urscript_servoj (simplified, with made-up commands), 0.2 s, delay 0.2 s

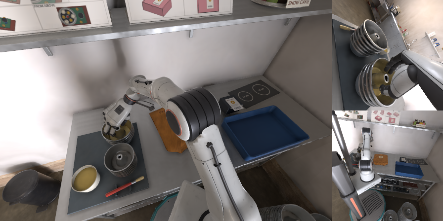R joints -56 42 79 -105 -84 60, 265 625 989, -5 36 -93, -98 14 11, 53, tips 22 29 176, 34 104 178, 9 103 178, -14 58 93, -31 55 84. Torso joints 583. Base. Head 26 50. Camera 10 193 1645, 58 28 -77, 44 -90 0
servoj([-0.9844, 0.7401, 1.3845, -1.8257, -1.4743, 1.0450])
rq_move(156)
set_thumb([0.022, 0.029, 0.176])
set_index([0.034, 0.104, 0.178])
set_middle([0.009, 0.103, 0.178])
set_ring([-0.014, 0.058, 0.093])
set_little([-0.031, 0.055, 0.084])
set_torso([0.583])
set_base([0.000, 0.000, 0.0000])
set_head([0.4554, 0.8727])

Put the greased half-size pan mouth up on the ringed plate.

servoj([-0.9841, 0.7662, 1.3914, -1.8267, -1.4457, 1.0056])
rq_move(155)
set_thumb([0.021, 0.029, 0.176])
set_little([-0.030, 0.055, 0.084])
set_base([0.000, 0.000, 0.0002])
